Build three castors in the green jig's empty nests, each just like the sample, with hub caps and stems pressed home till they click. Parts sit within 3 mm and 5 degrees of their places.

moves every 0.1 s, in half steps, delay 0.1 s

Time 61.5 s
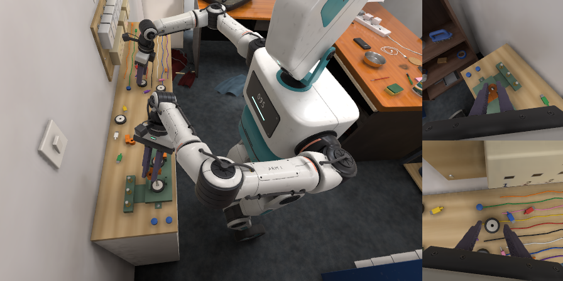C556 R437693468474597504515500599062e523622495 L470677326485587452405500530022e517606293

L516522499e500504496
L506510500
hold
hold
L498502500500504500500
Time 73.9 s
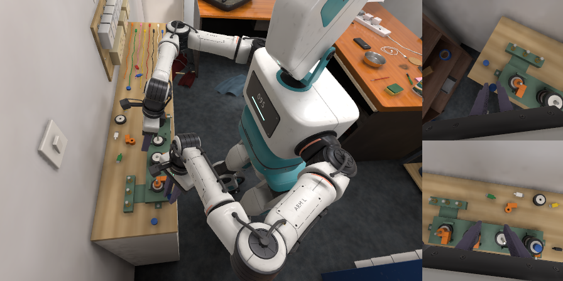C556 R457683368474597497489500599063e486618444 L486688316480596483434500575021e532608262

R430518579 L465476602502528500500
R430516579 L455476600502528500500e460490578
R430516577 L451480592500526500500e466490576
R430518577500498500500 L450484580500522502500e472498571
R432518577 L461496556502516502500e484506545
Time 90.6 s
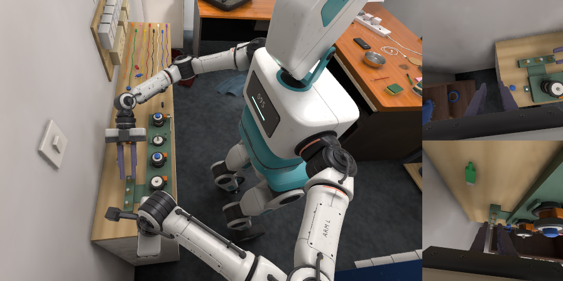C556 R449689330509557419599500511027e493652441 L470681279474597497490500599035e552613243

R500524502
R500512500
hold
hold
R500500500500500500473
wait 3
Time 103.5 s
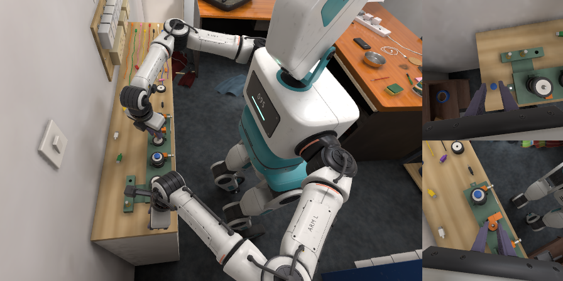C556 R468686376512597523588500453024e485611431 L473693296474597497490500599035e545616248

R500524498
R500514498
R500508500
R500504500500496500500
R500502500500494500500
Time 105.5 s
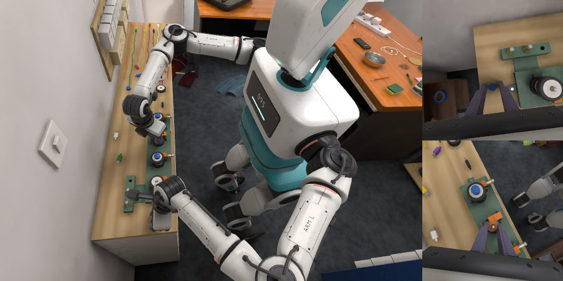C556 R468694376512597523588500453024e484615431 L474701297474597497489500599035e544620248

hold
R500500500500500500514 L500500500500500500465
hold
hold
hold
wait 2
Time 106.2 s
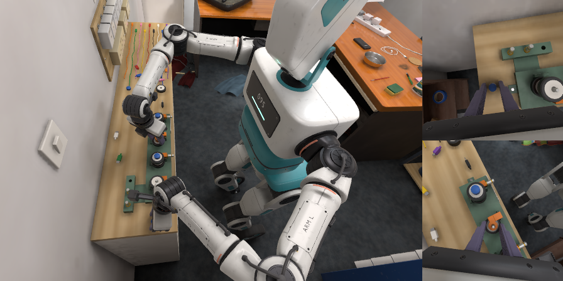C556 R468694376512597523588500453038e484615431 L474702297474597497489500599035e544620248

hold
hold
hold
hold
R500476502 L502478502
R500450506500500500525 L502452508
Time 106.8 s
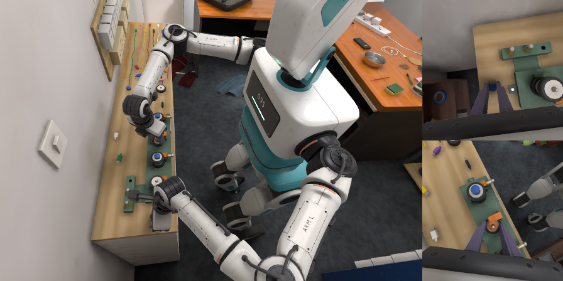C556 R468693376512597523588500453038e484615431 L474701297474597497489500599021e544620248

R499438522 L501436530e487464511
R498444540500498500500 L499434558
R498464542500486498500 L498442578
R496484538500474498500 L498450588
R494496546500466500500 L498454590
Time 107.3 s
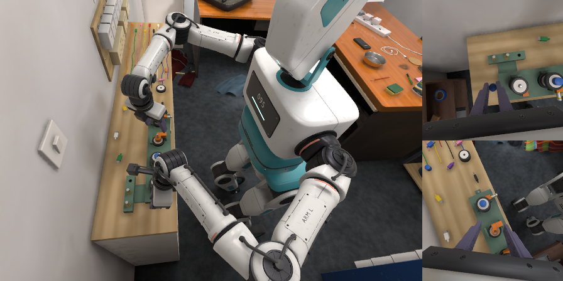C556 R468680384510597523591500459063e486609438 L474685311474597497489500599021e539613253

R493500558500464500500e512490551 L500462586
R495502570500464500500 L499490564
R494502576502464500500 L500518536
R492504578502464500500 L499520514
R492504578500464498500
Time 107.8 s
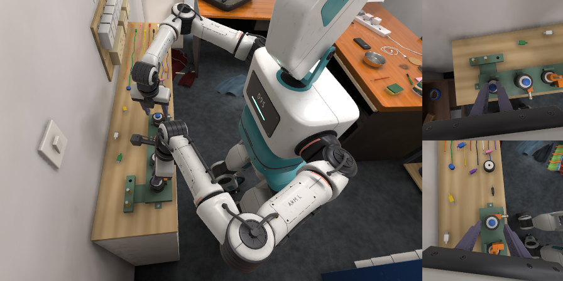C556 R466680402501597526600501492063e490607453 L473682327474597497489500599021e529610265

R494504578500464498500 L500502500
R494504578502464500500
R494504578502464500500
R494504578500466500500
R492504578500466500500
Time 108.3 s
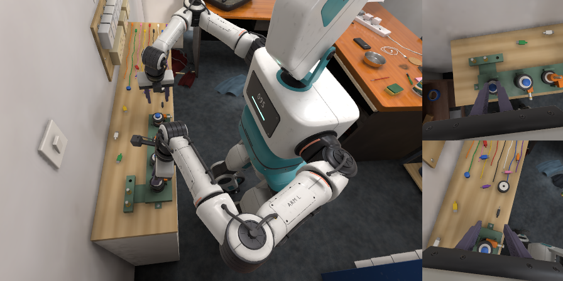C556 R464682423493597525596500527063e499609472 L473682327474597497489500599021e529610265

R492504576502464500500
R494504576502464500500
R494504576500464498500
R492504576500464498500
R494504572502464500500
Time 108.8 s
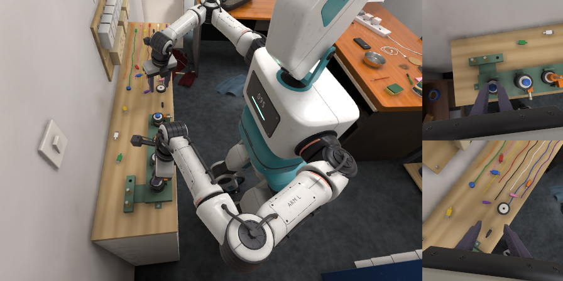C556 R462683444486597521582500557063e515613489 L473682327474597497489500599021e529610265

R495504558502464502500
R496506544500466500500
R496518538500476500500
R496532538500488500500
R499544530
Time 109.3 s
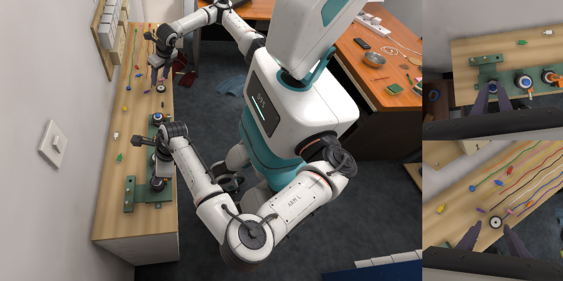C556 R461686458480597516563500578063e529617498 L473682327474597497489500599021e529610265

R501546518
R500530508
R500510502
hold
hold
L500502500
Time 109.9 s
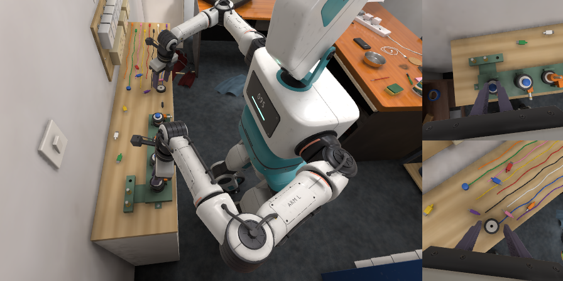C556 R461693461480597516562500578063e532619499 L473682327474597497489500599021e529610265

L500506500
L500512500
L500514500
L500514500
L500516500
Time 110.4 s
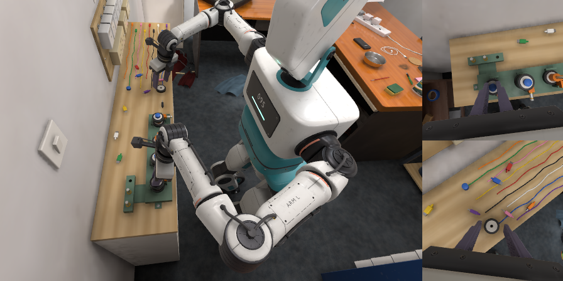C556 R461693461480597516562500578063e532619499 L473685327474597497489500599021e529611265

L498518500
L498524500
L500524498
hold
L502514498
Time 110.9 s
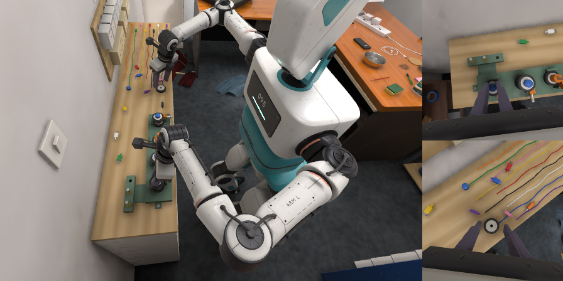C556 R461693461480597516562500578063e532619499 L473686327473596497489500599021e529612265

L504506498e500492502
L502500498e502492498
L502494498
hold
L500494500
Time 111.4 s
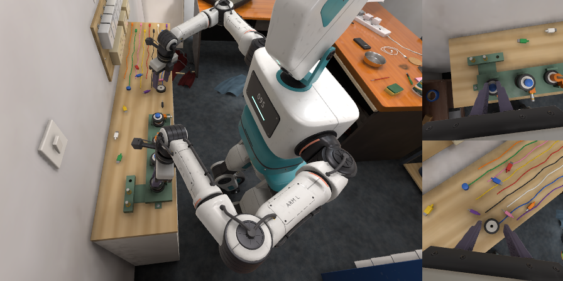C556 R461693461480597516562500578063e532619499 L473685327474597497489500599021e529611265

hold
hold
hold
R500512498 L500502500
R498524496 L500506500500500500514
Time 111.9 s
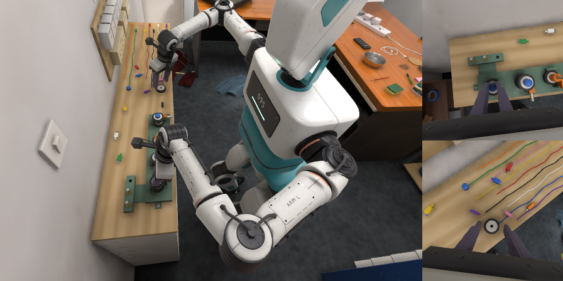C556 R461694461480597516562500578063e532619499 L473685327474597497489500599021e529611265

R498532498
R500532500 L500502500
R502524500
R500514500
hold
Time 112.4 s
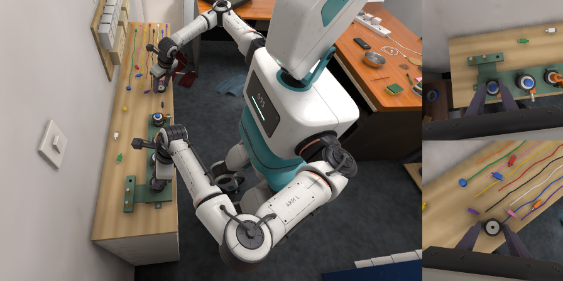C556 R461701461480597516562500578063e530620498 L473686327474597497489500599035e529612265

hold
R500500498500500500460
R500500498500500500460
R500500500500500500460
hold
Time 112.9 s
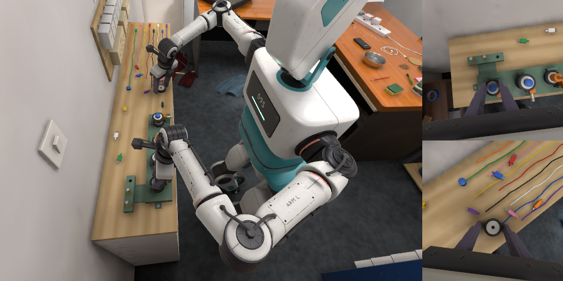C556 R461701461480597516562500578063e530620498 L473686327474597497489500599035e529612265

hold
R500500500500500500460
R500500500500500500490
R500500500500500500490
R500500500500500500490
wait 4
R500474498 L498476496
R500448492 L494454492502498498500
R503432474 L489460487515482489500
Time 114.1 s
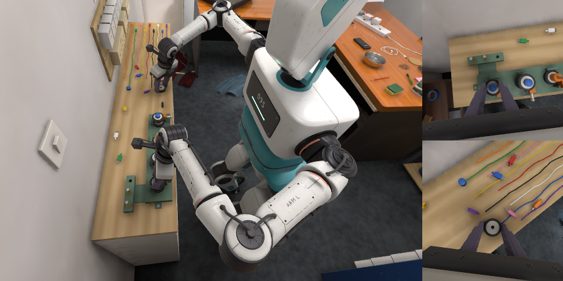C556 R461699461480597516562500578049e530620498 L473684327474597497489500599035e529611265

R504432452500498500500e477480489 L485484485527464477491e504506494
R506448428502488500500e461474478 L481502483538450468500
R506466410502480500500 L477510481544444466500
R509478400500478498500 L475514479546442464500
R507480394498478498500 L471514479546442466500
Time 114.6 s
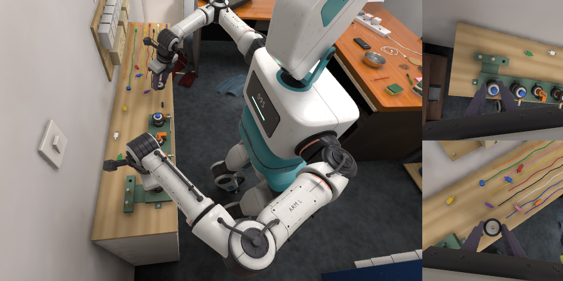C556 R462684446478596515556500583049e523615495 L469680323493598518454481587035e530614262

R507482394498480500500 L467514478544442466500
R509482394500480500500 L465512478544442466500
R509480394500480500500 L465512478546442466500
R509480394498482500500e443474433 L463510476546442466500
R509480392498482500500e447472429 L461510474544442464500
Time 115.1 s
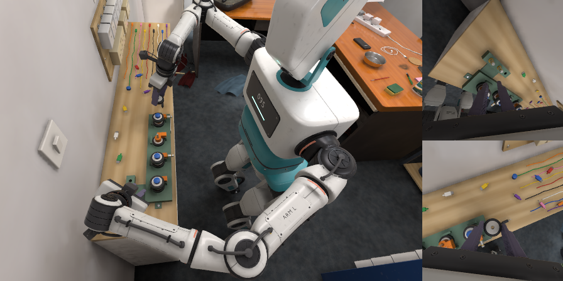C556 R465679417476596511539499592049e506609480 L460683317504582558410477538026e531627262

R509482394498480500500e450478419 L459510476542446466500
R507482396498480500500e456480418 L467516480533458476500
R509484398498482500500 L479518487521472485500
R508496410498482500500 L490512494508486492500
R508516428500484500500
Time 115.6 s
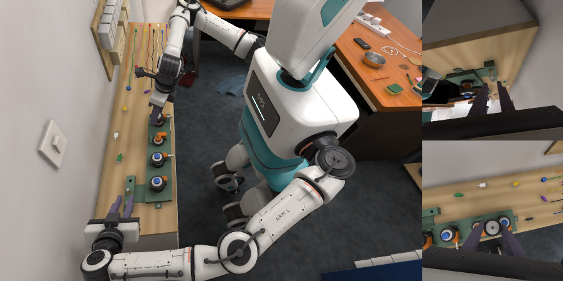C556 R467674388475597506523500597049e493603458 L451686311492558581400499491026e530637265

R502536456 L498500500500498500500
R501546478
R500532492
hold
hold
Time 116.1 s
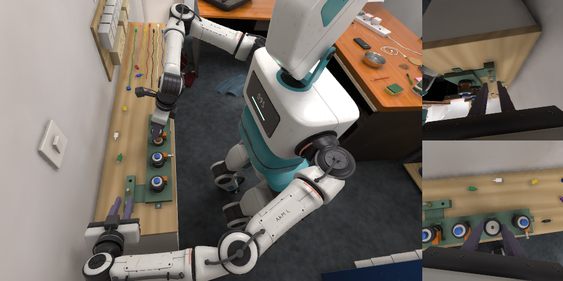C556 R468682377474597505516499599049e488606448 L451687311491557581401500489026e531637265

hold
R500502500
R500506500
R502512500
R502516500 L500502500
R500524500 L502514502
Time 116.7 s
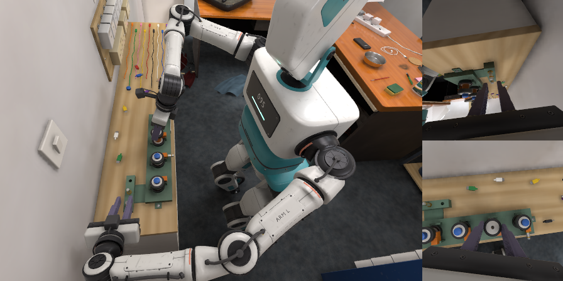C556 R468683377475597504516500599049e488607448 L451687311491557581401500489026e531637265

R500528500 L504528504
R500522500 L502534504
R500510500 L500530502
R500504500 L500516502
hold
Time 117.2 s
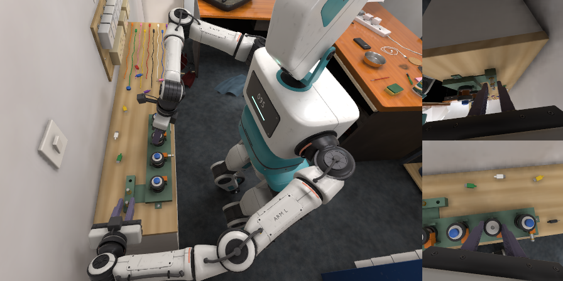C556 R468688377474597504516500599049e488610448 L451693312491557581401500489026e530640267

hold
R500500500500500500513 L500500500500500500474
hold
L500500500
hold
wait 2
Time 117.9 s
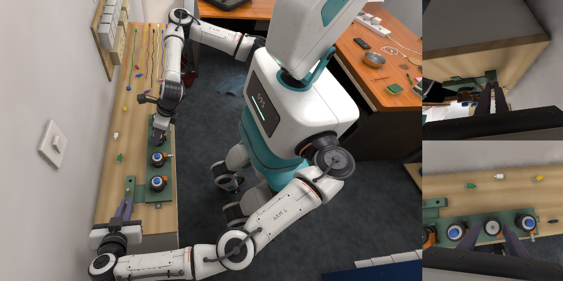C556 R468689377474597504516500599062e488610448 L451694312491557581401500489010e530641267

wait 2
R500474502 L500472500
R496450508500500500473 L504444500
R480440531 L520428505498502500500e526466455
R465448558500500502500e525476557 L537432514494506502500e537458446
R454476578500500504500e531490572 L559460519476526505500e522456465
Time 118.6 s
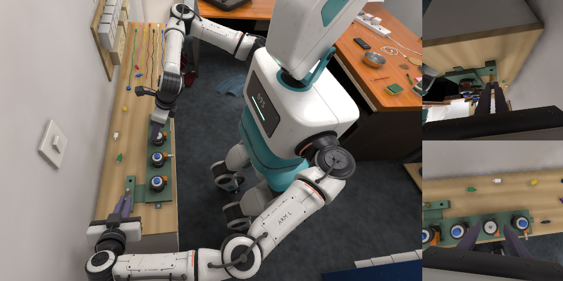C556 R466680380474597504515500599061e489606451 L453684312491558581401500489010e533636262

R450504588 L579492520458546508500e505456486
R447518594502500504500 L597516523447556509500e498454492
R447520594502500504500 L611526525443558509500e502454492
R448518590502500504500 L615526526443558509500e496452500
R448520590502500504500 L605524523443558511500
